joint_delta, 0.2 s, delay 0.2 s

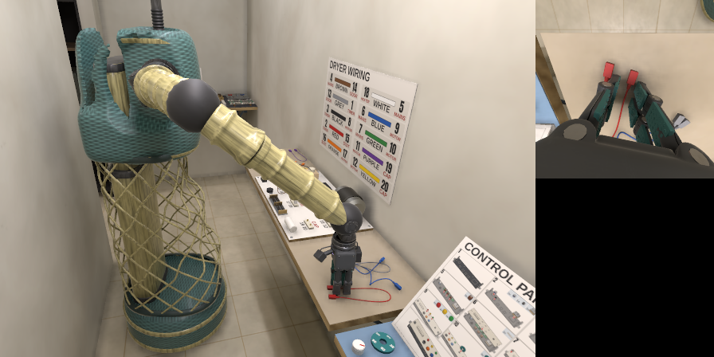R joints 112 65 29 84 106 47 -170, 695 -678 872, 7 0 -100, 3 100 0, 26. Torso joints 796. Base. Camera 442 -1426 1589, 3 89 -45, 100 -2 3

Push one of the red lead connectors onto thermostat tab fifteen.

R488497504493506494494500 B500500500
